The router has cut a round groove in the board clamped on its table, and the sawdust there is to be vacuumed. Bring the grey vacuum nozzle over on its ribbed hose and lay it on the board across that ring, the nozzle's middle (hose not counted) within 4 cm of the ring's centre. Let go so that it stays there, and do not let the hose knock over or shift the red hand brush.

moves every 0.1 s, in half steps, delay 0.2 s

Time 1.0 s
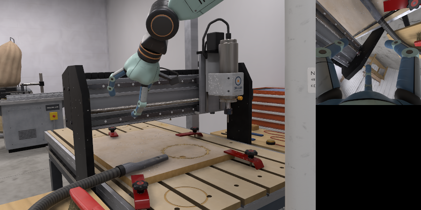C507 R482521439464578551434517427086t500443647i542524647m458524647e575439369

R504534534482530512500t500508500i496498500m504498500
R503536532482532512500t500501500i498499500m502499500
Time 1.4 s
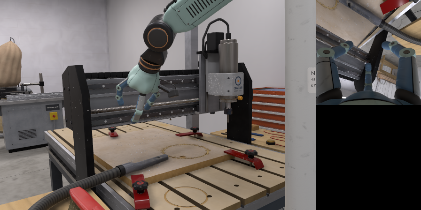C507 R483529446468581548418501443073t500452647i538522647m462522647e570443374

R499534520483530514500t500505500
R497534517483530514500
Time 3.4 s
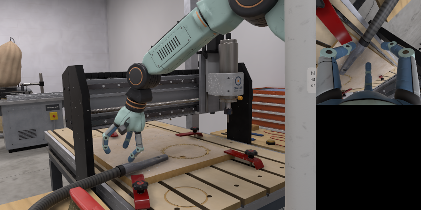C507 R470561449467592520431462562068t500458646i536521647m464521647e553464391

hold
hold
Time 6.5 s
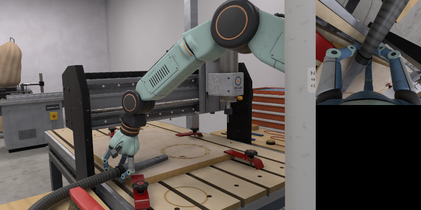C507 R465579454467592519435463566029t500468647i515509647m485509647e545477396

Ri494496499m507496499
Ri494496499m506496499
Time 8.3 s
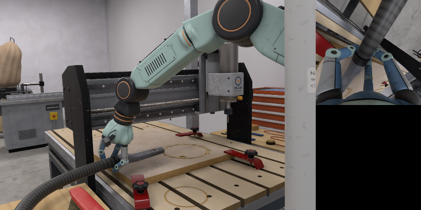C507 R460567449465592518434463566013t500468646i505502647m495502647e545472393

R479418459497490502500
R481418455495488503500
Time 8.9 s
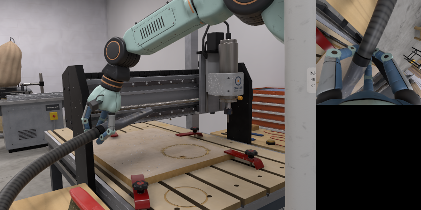C507 R452539434459591510428461557011t500470646i505504647m495501647e550460383

R507484475495488503500
hold
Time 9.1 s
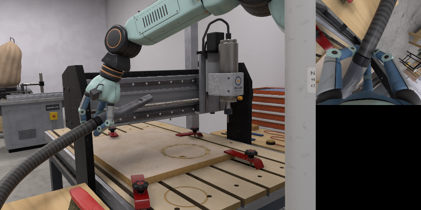C507 R453534429457590506425460552010t500472645i503506647m496498646e553457382

Rt500516495
hold
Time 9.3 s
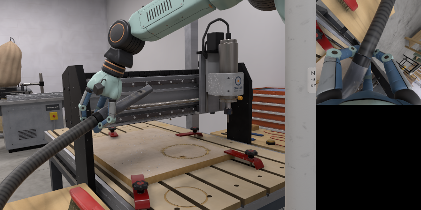C507 R454533427455589503423460550010t500472645i503506647m496498646e553456381

R503500498500498500500t500515495i478483482m522491484
R513500484499490503500t500513496i480484484m521492486
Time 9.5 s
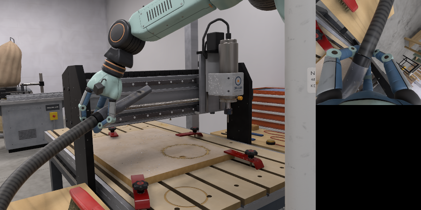C507 R454533427455589503423460550010t500472645i503506647m496498646e553456381

R526500467497480507500t500512496i481485485m519493487
R539498454496474512500t500512497i482485486m519493488
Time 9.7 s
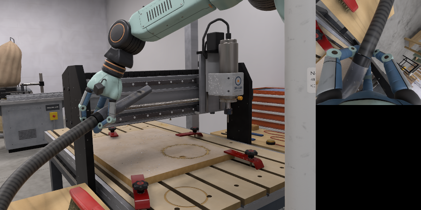C507 R454533426455589502423460549010t500472645i503506647m496498646e555455381

R549498444496468515500t500511497i483486487m518493489
R554500441496466515500m518494489
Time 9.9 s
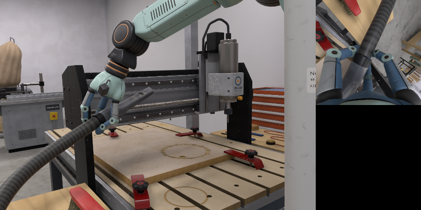C507 R457534422452588497420458543010t500472645i503506647m496498646e559451380

R556500444494466516500t500511497m517494489
R559500445494464516500
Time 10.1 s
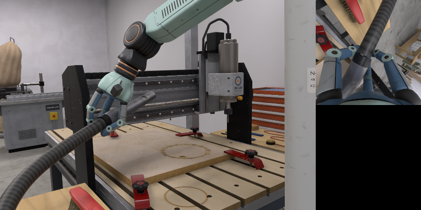C507 R463533415447584490419453534010t500472645i503506647m496498646e565447378

R562502445492464517500i484487488
R562502450491466516500t500510498m517494490
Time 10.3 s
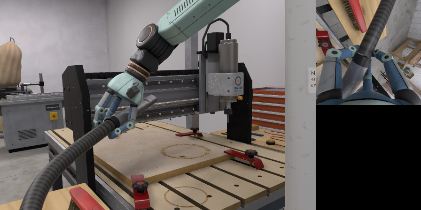C507 R469533409444581482418448525010t500472645i503506647m496498646e570444377

R566504455490466514500
R573508472492466510500t500510497
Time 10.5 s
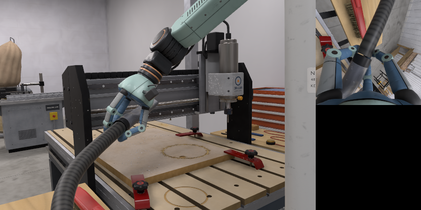C507 R476534402441576472419443516010t500472645i503506647m496498646e574442376

R581512495496468508500
R581516529502476503500
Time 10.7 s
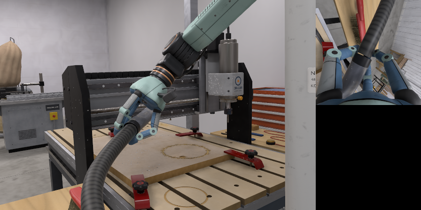C507 R481534398441573465420440510010t500471645i503506647m496498646e576442376

R580522556511484498500
R574526573518490495500
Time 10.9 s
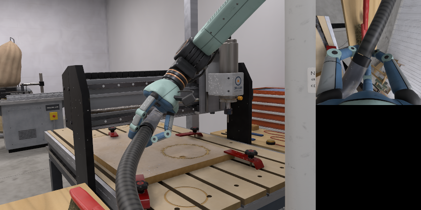C507 R492535398443570456422437500010t500471645i503506647m496498646e580442378

R572528577521492495500
R570528580523492494500
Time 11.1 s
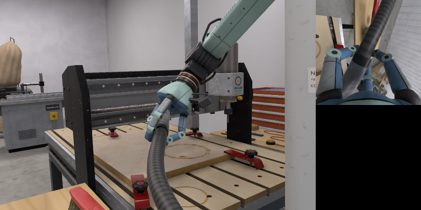C507 R498537403445571456422437495011t500471645i503506647m496498646e581442379

R566530581522494492500
R562532583522496492500
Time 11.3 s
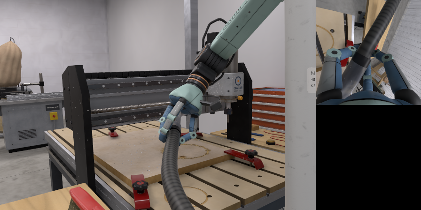C507 R508541413447576461422439487011t500471645i503507647m496498646e584443383

R558534584522496492500
R550536587519498489500
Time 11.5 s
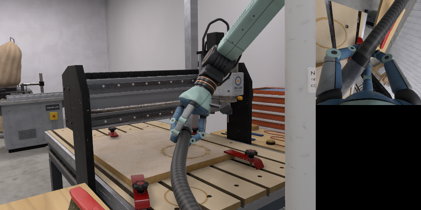C507 R515544422449579466421441481012t500470645i502508647m496498646e586444386

R536540592514500488500
R514542595507508485500
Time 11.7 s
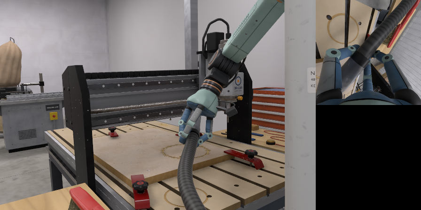C507 R521548431451582471420445476013t500469645i501509647m496498646e586446390

R495542598499518484500i487484489
R481538596494526485500
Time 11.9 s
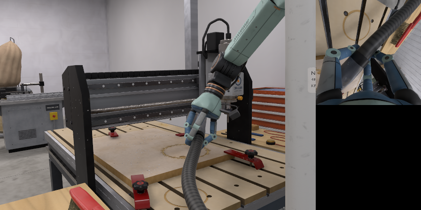C507 R524552439454585474418448475013t500469646i501509647m496498646e586448393

R475534595493530486500
R473532591489532488500m516495490
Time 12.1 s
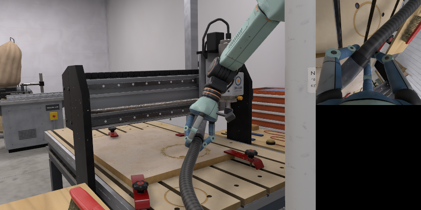C507 R524557452457587476413453484013t500469646i501509646m496498646e581458403

R472532587489534491500
R472536583490532492500m508501496
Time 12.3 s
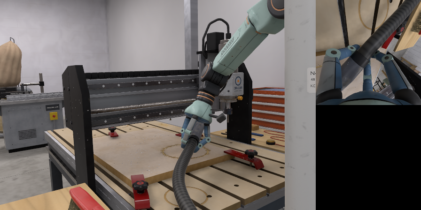C507 R521561462459588477410457496011t500472645i499507646m501494643e578467410

R475538576490528492500m504503500
R480540560492522496500i491490493
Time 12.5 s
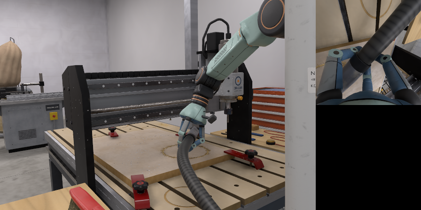C507 R519564470459588477409460506011t500478643i496503644m508490637e577471413

R487540545494516499500t500504499
R493534529497510499500
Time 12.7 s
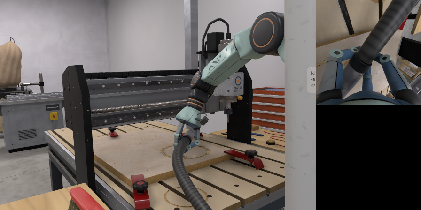C507 R516569480460589477409464519011t500478643i496502643m510489636e573486420

R495526518499506498500t500504499
R496516508i491490492m504504500
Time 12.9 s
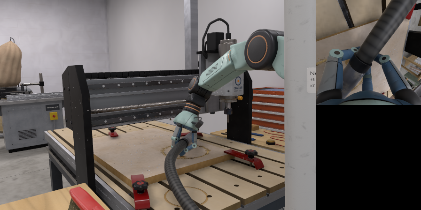C507 R515574484459588477410465524011t500479643i495502644m510489636e572493423

hold
hold
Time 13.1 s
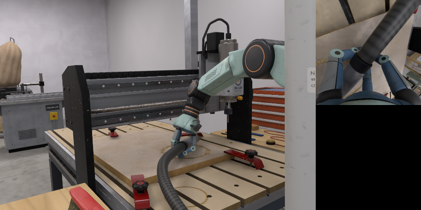C507 R514576486459589478410465526011t500480643i495502644m510489636e572495423

Rt500504499m503504501
Rm501503501
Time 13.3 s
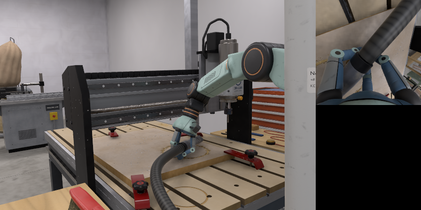C507 R514577486459589478410465526011t500480643i494501643m511488636e572495423

Rt500498501i501497498m491508506
R500496500t500483503i525511505m467522512
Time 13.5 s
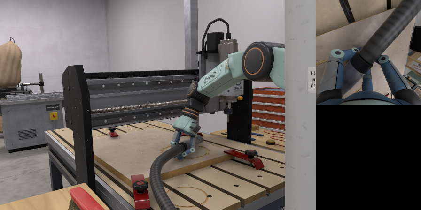C507 R514577486459589478410465526012t500481643i494501643m511488636e572495423

Rt500471503i545522504m453530512
R500496500t500473502i538518502m455530508
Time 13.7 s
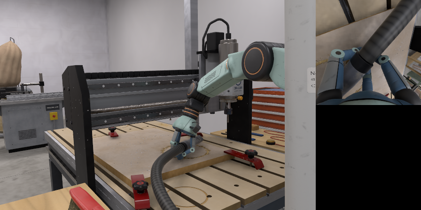C507 R514577486459589478410465526011t500479644i496503644m509489637e572495423

R502498499500500500500t500477501i533516498m470522500
R502502499t500480501i518508498
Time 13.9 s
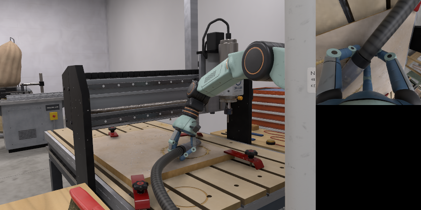C507 R514575486459589478410465526042t500464645i523515648m478509648e572495423

R504504499t500482500i508503499m493506499
R506504498t500484500i501500500
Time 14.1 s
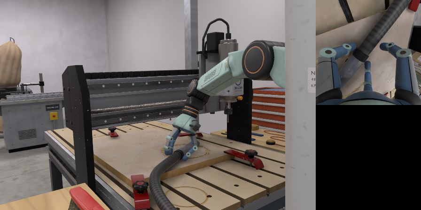C507 R514575486459589478410465526069t500457646i537522647m463520648e572494423

R508504497t500485500
R508504497
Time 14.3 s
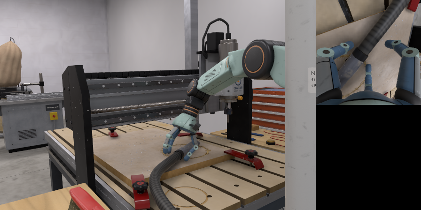C507 R514574486459589478410465526085t500450646i545526646m457525647e572494423

R511504498
R512504496t500492500
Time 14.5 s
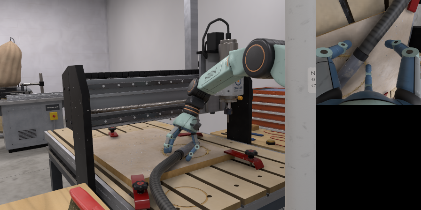C507 R515574485460589478410465526088t500446646i545525647m456526647e572493423

R512504496t500494501
R513500498t500496501
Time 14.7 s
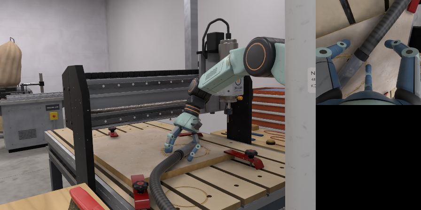C507 R516574485460589478410465526089t500444646i545525647m456526647e573491422

R518490498t500497501
R522474497t500499500
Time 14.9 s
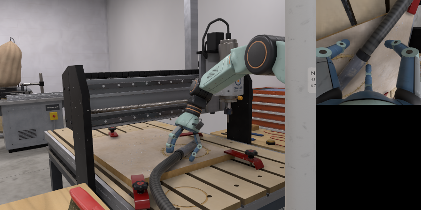C507 R517573485460589478410465526089t500443647i545525647m456526647e574490422

R528450502t500505500
R534430511t500508500
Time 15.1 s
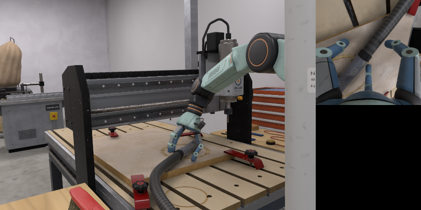C507 R518573484459589478410465526091t500441647i545525647m456526647e574489422

R536426514
R536428517
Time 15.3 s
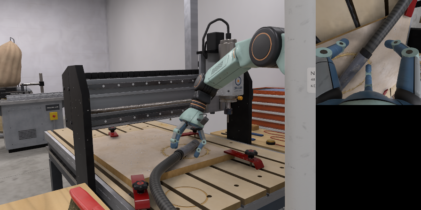C507 R521568485459589478410465526090t500442647i545525647m456526647e576486421

R529442514
R520456511
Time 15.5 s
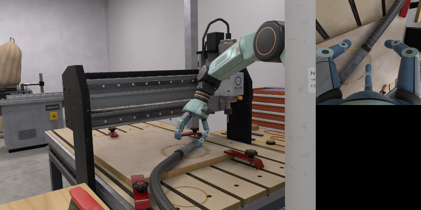C507 R526557487459589479410465526086t500448647i544525647m456526647e580482420

R510476508
R504492502
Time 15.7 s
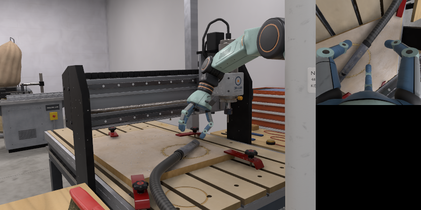C507 R529551488459589478410465526086t500448647i544525647m456526647e581481420

hold
hold
